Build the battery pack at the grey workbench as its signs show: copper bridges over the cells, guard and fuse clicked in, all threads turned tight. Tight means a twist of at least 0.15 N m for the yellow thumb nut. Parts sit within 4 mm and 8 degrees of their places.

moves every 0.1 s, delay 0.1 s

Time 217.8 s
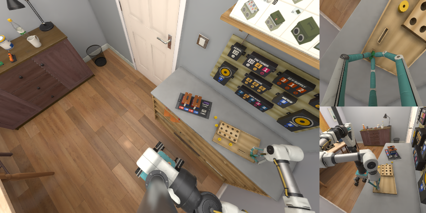C567 R668757258500600500550500586010t500488699i510506699m491506700e629665176

hold
Ri484488492
hold
Ri484488492
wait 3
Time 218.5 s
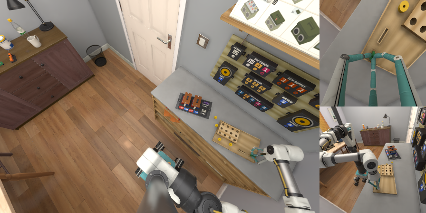C567 R668757258500600500550500586005t500490699i505506698m495506698e629665177

hold
R498498501
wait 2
R499492501t500525489i474483485m527482485
R499486500t500531486i467478480m534478479
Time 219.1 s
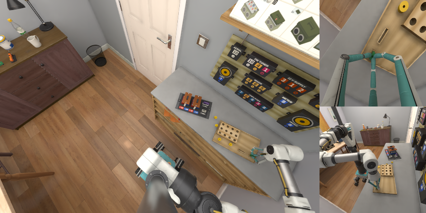C567 R668757258500600500550500586004t500490699i505506698m495506698e629665177

R499477500t500532486i466478479m534477479
R498469500t500531486i467477479
R495457503m534476479
R490450509500499500500
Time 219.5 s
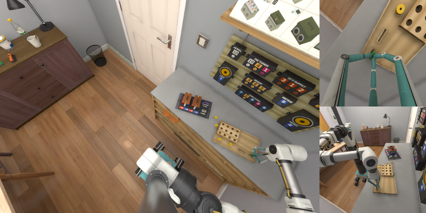C567 R668750259500600500550500586003t500491698i504506697m496506698e629663176

R479454522
R468465536501498500500e506491518
R458479547501497500500
R454487553501497500500
